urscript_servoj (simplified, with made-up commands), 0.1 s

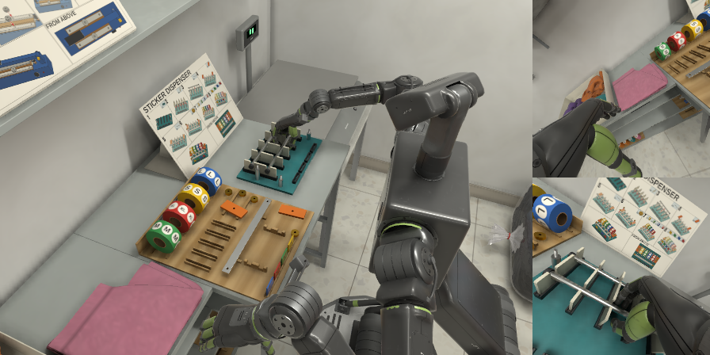R joints 29 82 -37 112 64 -51 42, 460 -387 830, 2 15 -99, 99 -11 0, 24, tips 15 27 124, 24 66 125, 6 66 125, -10 41 64, -22 39 59. L joints 140 107 -100 125 -91 95 -161, 310 439 1020, -1 0 -100, -100 0 1, 96, tips 15 12 123, 21 -106 124, 4 -106 125, -13 -107 122, -28 -104 102. Torso joints 327. Base. Camera 147 783 1792, 23 -70 -68, -95 -31 0
right: servoj([0.5124, 1.4370, -0.6447, 1.9540, 1.1177, -0.8882, 0.7396])
right: rq_move(192)
right: set_thumb([0.015, 0.027, 0.124])
right: set_index([0.024, 0.066, 0.125])
right: set_middle([0.006, 0.066, 0.125])
right: set_ring([-0.010, 0.041, 0.064])
right: set_little([-0.022, 0.039, 0.059])
left: servoj([2.4508, 1.8641, -1.7403, 2.1848, -1.5889, 1.6631, -2.8147])
left: rq_move(0)
left: set_thumb([0.015, 0.012, 0.123])
left: set_index([0.021, -0.106, 0.124])
left: set_middle([0.004, -0.106, 0.125])
left: set_ring([-0.013, -0.107, 0.122])
left: set_little([-0.028, -0.104, 0.102])
set_torso([0.327])
set_base([0.000, 0.000, 0.0000])

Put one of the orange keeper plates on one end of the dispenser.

right: servoj([0.5734, 1.4425, -0.6040, 1.9793, 1.1719, -0.9802, 0.7259])
right: rq_move(188)
right: set_thumb([0.015, 0.026, 0.124])
right: set_index([0.024, 0.067, 0.125])
right: set_middle([0.006, 0.067, 0.125])
right: set_ring([-0.010, 0.041, 0.065])
right: set_little([-0.021, 0.039, 0.059])
